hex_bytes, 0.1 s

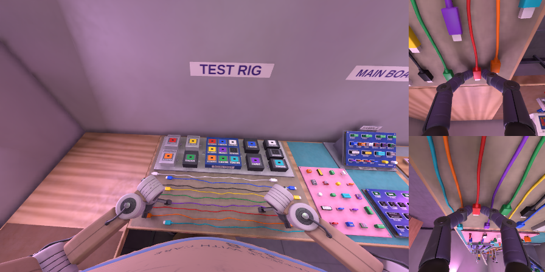R 352 675 139, 47 88 -3, 5 1 100, 13, tips 0 -16 147, 0 14 147. L -257 675 176, -35 94 2, -6 0 -100, 14, tips 0 16 147, 0 -14 147. Base. Head 0 48. Camera 1493, 0 74 67, 100 0 0

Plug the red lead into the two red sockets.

7FA805801800800800FFF8008BE7758007137227FF7FF7F8800800800FFF8007837B08008CB785800800800800800
